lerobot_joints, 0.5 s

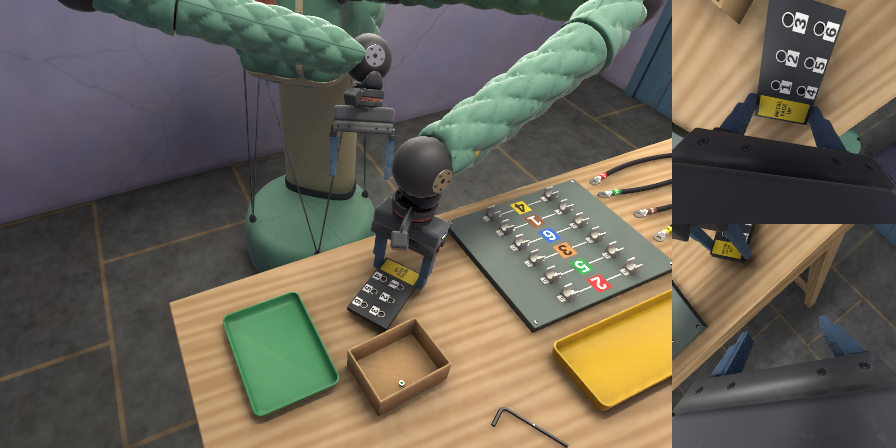R joints 105 -4 -103 109 -116 81 -71, 589 320 79, 57 10 -82, 17 -99 0, 93. L joints 114 63 -124 105 94 -68 21, 767 437 27, 12 -4 -99, -31 -95 0, 73. Torso joints 575. Camera 1303 475 671, -68 -19 -71, -28 96 0
{"right_j1.pos": 104.6, "right_j2.pos": -4.2, "right_j3.pos": -103.0, "right_j4.pos": 109.1, "right_j5.pos": -115.8, "right_j6.pos": 81.3, "right_j7.pos": -71.2, "right_grip.pos": 85, "left_j1.pos": 114.0, "left_j2.pos": 62.9, "left_j3.pos": -124.3, "left_j4.pos": 105.4, "left_j5.pos": 93.7, "left_j6.pos": -68.0, "left_j7.pos": 21.1, "left_grip.pos": 66, "t1.pos": 575.3}

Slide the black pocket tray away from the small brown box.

{"right_j1.pos": 104.6, "right_j2.pos": -4.3, "right_j3.pos": -103.1, "right_j4.pos": 109.1, "right_j5.pos": -115.8, "right_j6.pos": 81.3, "right_j7.pos": -71.2, "right_grip.pos": 85, "left_j1.pos": 113.7, "left_j2.pos": 60.2, "left_j3.pos": -124.1, "left_j4.pos": 108.2, "left_j5.pos": 91.2, "left_j6.pos": -68.5, "left_j7.pos": 47.3, "left_grip.pos": 57, "t1.pos": 576.0}
